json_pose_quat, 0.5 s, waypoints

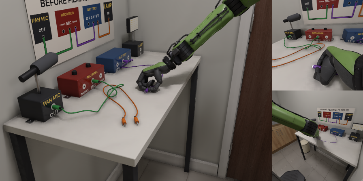R 384 -502 1, 46 36 -81, 63 -78 1, 0, tips 17 35 107, 18 57 108, 6 43 74, -10 40 65. Base. Camera 804 314 419, -38 -83 -41, -91 42 -2
{"arm": {"position": [0.384, -0.502, 0.001], "rotation": [0.098, -0.897, -0.318, -0.292], "gripper": 0.000, "thumb": [0.017, 0.035, 0.107], "index": [0.018, 0.057, 0.108], "middle": [0.006, 0.043, 0.074], "ring": [-0.010, 0.040, 0.065]}, "base": [0.000, 0.000, 0.000]}

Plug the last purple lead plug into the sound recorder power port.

{"arm": {"position": [0.386, -0.506, -0.005], "rotation": [0.082, -0.903, -0.310, -0.285], "thumb": [0.018, 0.038, 0.105], "index": [0.019, 0.055, 0.107], "middle": [0.006, 0.043, 0.070], "ring": [-0.010, 0.040, 0.063]}}
